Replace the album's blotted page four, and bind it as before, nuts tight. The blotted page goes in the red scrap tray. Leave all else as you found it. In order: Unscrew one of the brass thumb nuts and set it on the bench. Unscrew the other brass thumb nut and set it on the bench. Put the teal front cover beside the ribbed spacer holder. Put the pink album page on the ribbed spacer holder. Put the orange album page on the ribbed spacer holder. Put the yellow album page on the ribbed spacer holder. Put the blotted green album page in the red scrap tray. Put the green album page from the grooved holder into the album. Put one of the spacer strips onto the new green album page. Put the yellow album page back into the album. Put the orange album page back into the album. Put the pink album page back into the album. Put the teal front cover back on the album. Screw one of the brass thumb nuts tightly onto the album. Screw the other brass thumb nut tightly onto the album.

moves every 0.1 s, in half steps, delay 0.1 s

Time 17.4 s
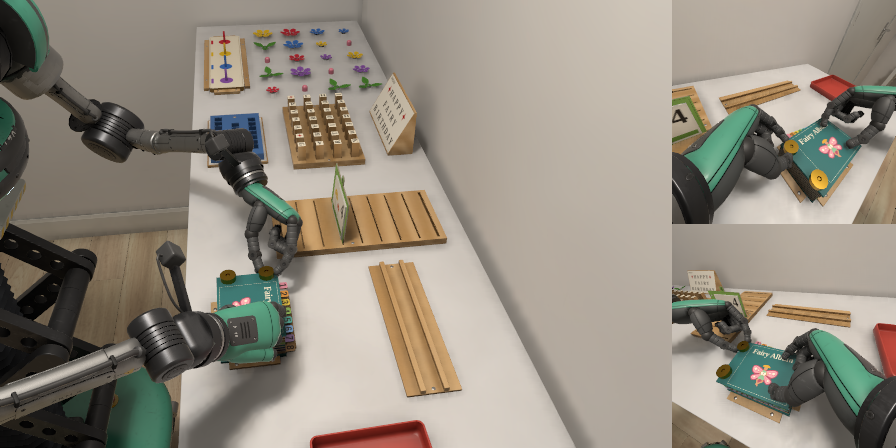C539 R473667402486574566598499521022t517521624i516573625m506544571r490540563l479539557e391613314 L478668432488571430402504521008t511470622i516438624m507456565r490458558l478458552e393659518

Rt498496500i499504500m500500497 Lt504509502i499489502m499501507r500501505l500501503
Rt498493501i499506501m500500497r500500497 Lt504509502i499495501m499500506l501503504
Rt498492501i499508501m500500497r500501498l500501499 L498504493500500500500t504511502i500497500m499500505r500500504l500501505
Rm500500499 L499494491513504494500t504511502i500498500m500500502r500500502
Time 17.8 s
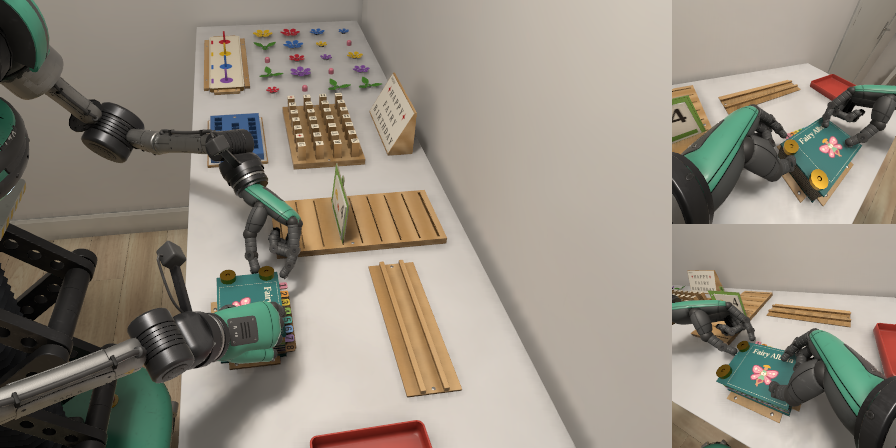C539 R473667402486574566598499521026t517518624i516574625m506544567r490540560l479540554e391613314 L478669431487571430402503521021t515478624i515428625m506457572r490459563l479461557e394659518

Rt498494500i499507500m500500501r500501500l500501501 L500482489531508490500t503510501m500500502r500500502
Ri499507500m500500503r500501502l500500502 L502478488546512484500t501504501r500500502
Rt498496500 L500484487554514479500t498497500l501500501
Rt498496500m500500503r500500502l500499502 L500490489559516478500t498494499m500500501r500501501
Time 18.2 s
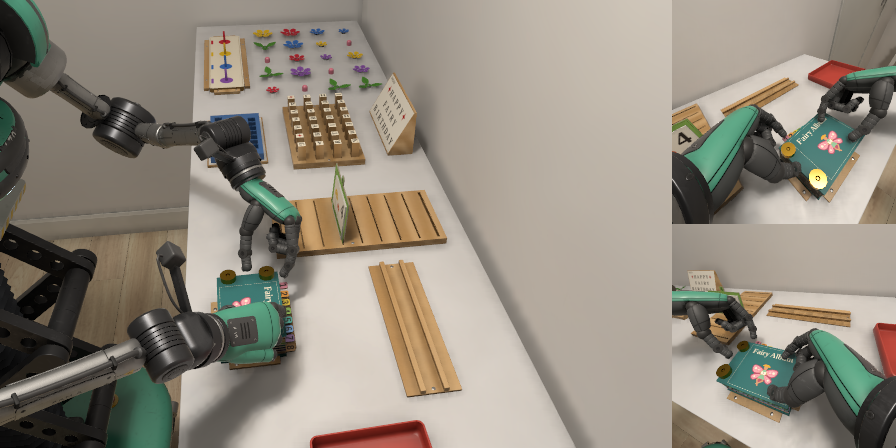C539 R473667402486574566598499521032t517514624i516578625m506544569r490541562l479540556e391613314 L478666430491589456405506531030t517486625i515426625m506457574r490459566l478461559e403653516

Rr500499502 L500494489558516480500t498495499
Rm500500502l500499502 L500500487551514482500
Ri499503500 L500508489544512484500
Rr500500501 L500508494527508490500
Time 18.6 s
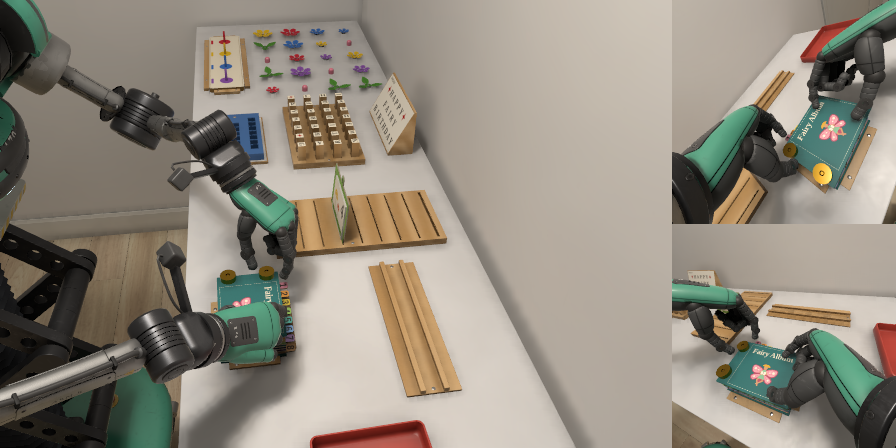C539 R473667402486574566598499521035t517512624i516581625m506544572r490540563l478539558e391613314 L478666429502600494409504542025t515481624i515426625m506457574r490460566l479461560e413647511

Rm500500501 L501504498
Ri499502500 L499502502502500501500
hold
L500500500500500500500
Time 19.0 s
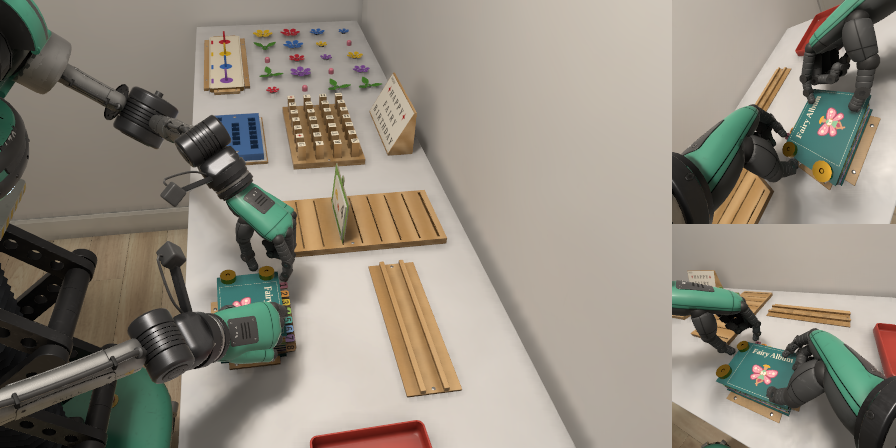C539 R473667402486574566598499521036t517512624i516581625m506544573r490540564l478539558e391613314 L478667429503600498410503544025t515481624i515426625m506457574r490460566l479461560e414646510

Rr500500501
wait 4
L509500482500498500500
L517500464
L525498464
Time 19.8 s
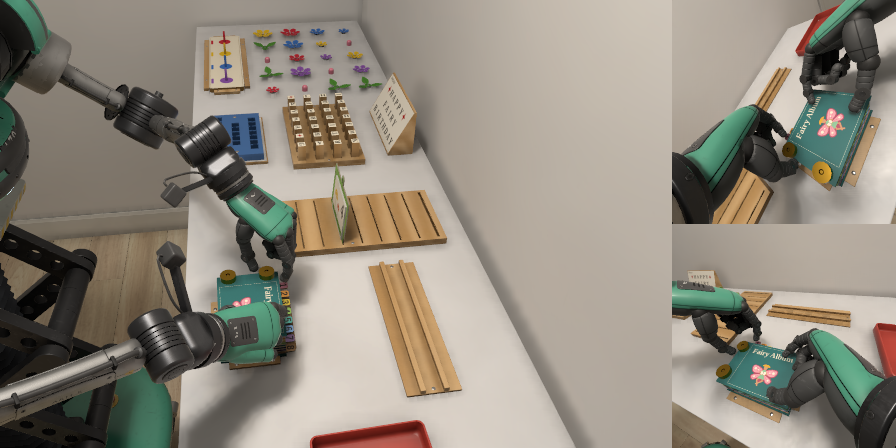C539 R473667402486574566598499521036t517512624i516582625m506544573r490540565l478539558e391613314 L479667427503600498410503543026t514482624i515426625m506457574r490460566l479461560e415645507

L533500480t501497500
L537500496t500494500
L537500509t498493500
L525500513t495492499
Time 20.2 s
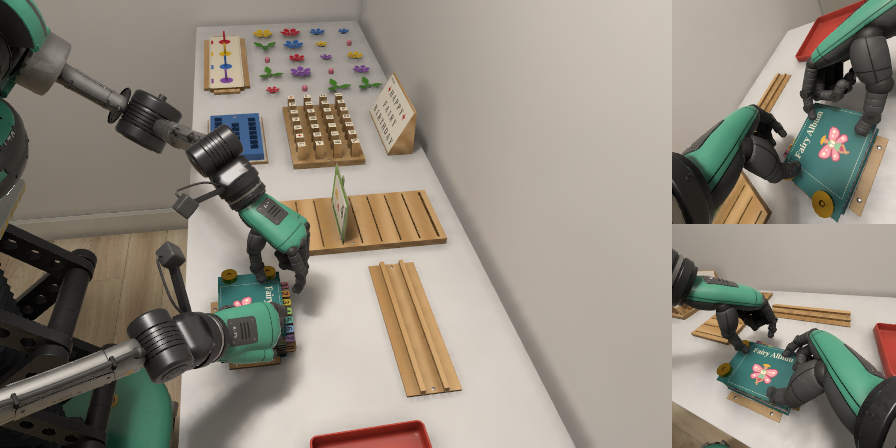C539 R473667402486574566598499521036t518512624i516582625m506544573r490540565l478539558e391613314 L485667423503600498410503543028t521485625i515426625m506457574r490460566l479461560e418643503

L513502511t491494499
Lt492498499
Lt497501500
L499500502t501503501
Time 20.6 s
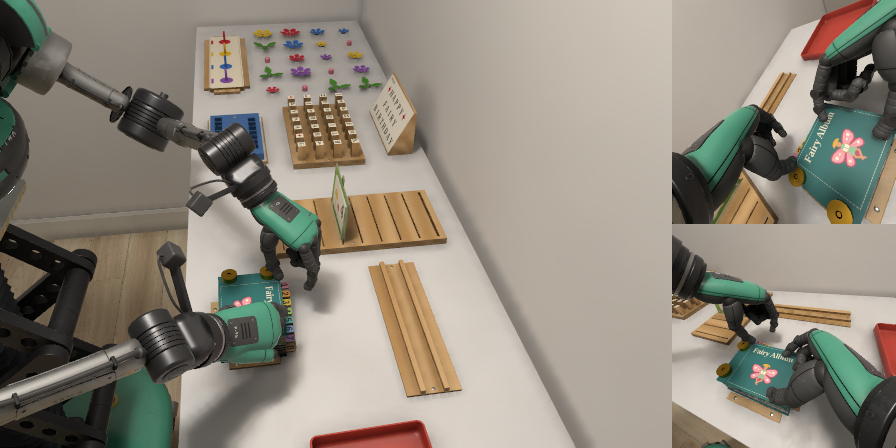C539 R473667402486574566598499521037t517511624i516582625m506544573r490540565l478539558e391613314 L488667425503600498410503543021t514477624i515426625m506457574r490460566l479461560e418643503

L497500516t502504501
L491500531
L480502533t500507500
L470502523
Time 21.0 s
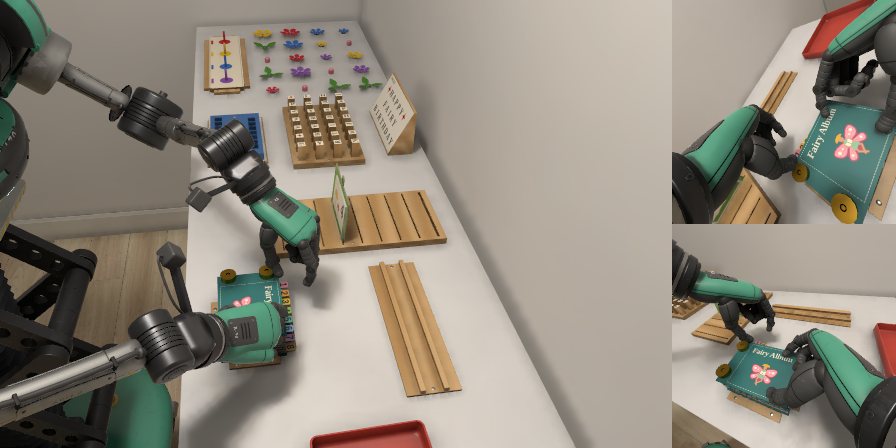C539 R473667402486574566598499521037t518511624i516582625m506544573r490540565l478539558e391613314 L487666428504600498410504543016t517473623i515426625m506457574r490460566l479461560e416644508

L463502502t500513501
L463502485t502515502e495504502
L477502469t505512502
L498500463t506505501
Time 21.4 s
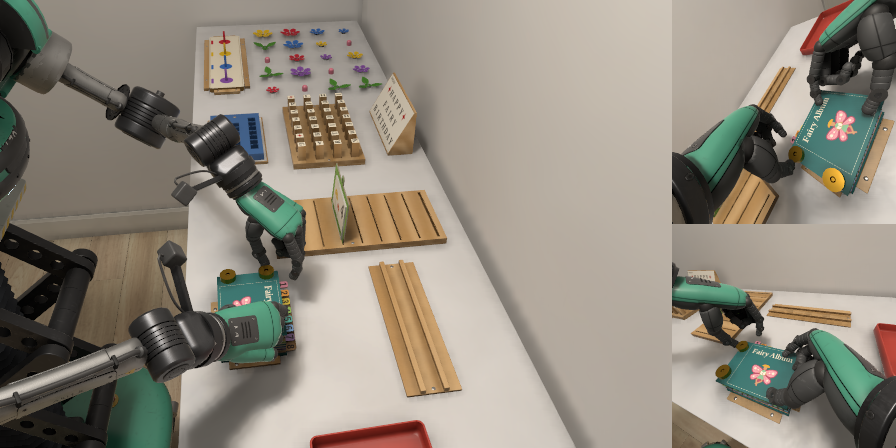C539 R473667402486574566598499521037t517511624i516582625m506544573r490540565l478539558e391613314 L480667429503600498410504543029t513485624i515426625m506457574r490460566l479461560e415645508

L517500470t502497500
L528500480t501494500
L535500497t500492500
L536500513t499491499
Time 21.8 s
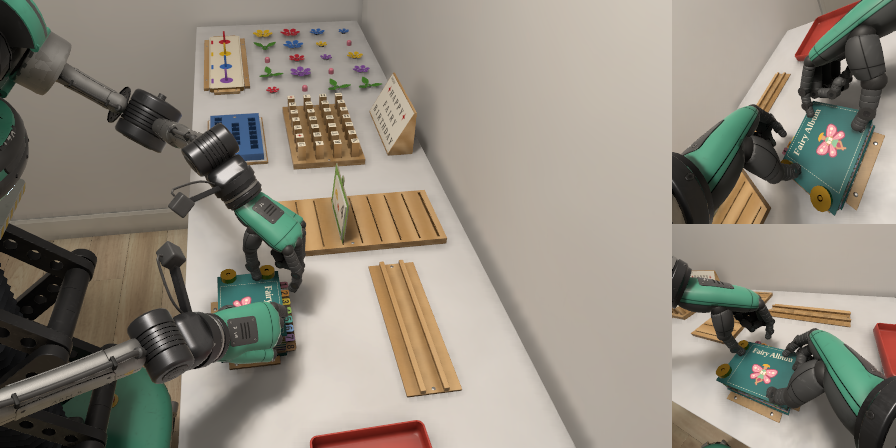C539 R473667402486574566598499521037t518511624i516583625m506544573r490540565l478539558e391613314 L484667423503600499410503543032t518488625i515426625m506457574r490460566l479461560e418643503

L522500529t496491499
L505502540t492493499
L485502537t490499500
L470504525t491505500
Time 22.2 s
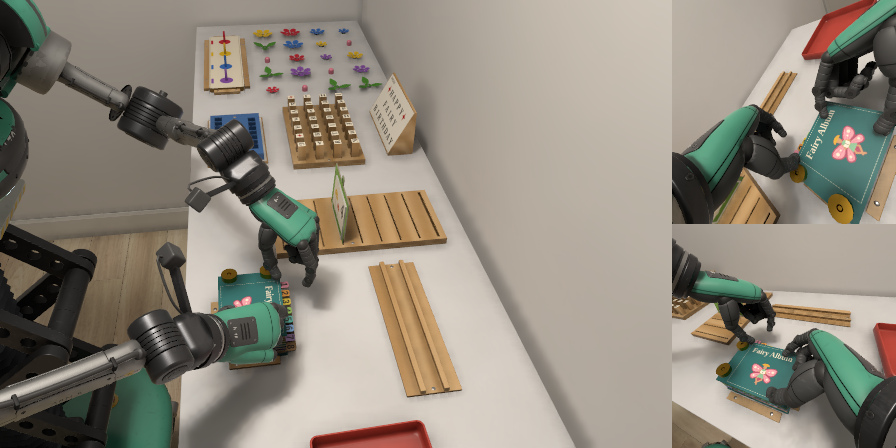C539 R473667402486574566598499521037t518511624i517582625m506544573r490540565l478539558e391613314 L487666428503600498410504543014t519471623i515426625m506457574r490460566l479461560e416644507

L462504506t493512501
L464502487t498516502
L477502470t503516503
L493502461t508512502
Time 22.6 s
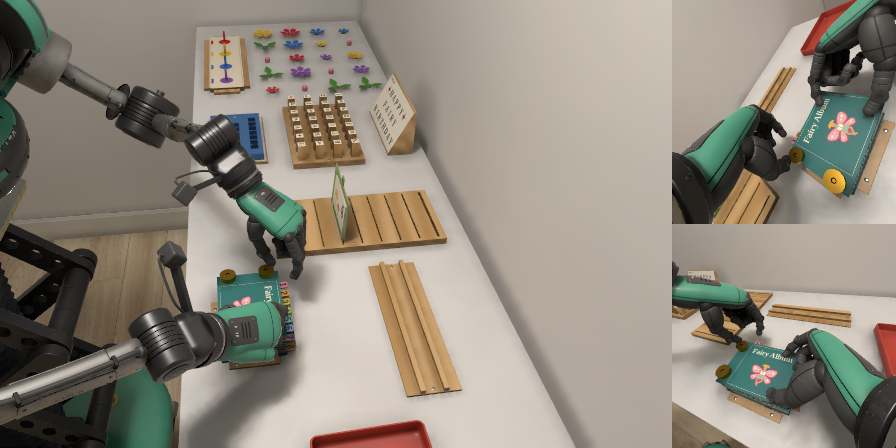C539 R473667402486574566598499521037t517511624i516582625m506544573r490540565l478539558e391613314 L481666429503600499410504543023t505479623i515426625m506457574r490460566l479461560e415645508

L512502466t511504502
L527502478t510497501
L536500496t508493500
L536500513t504489500
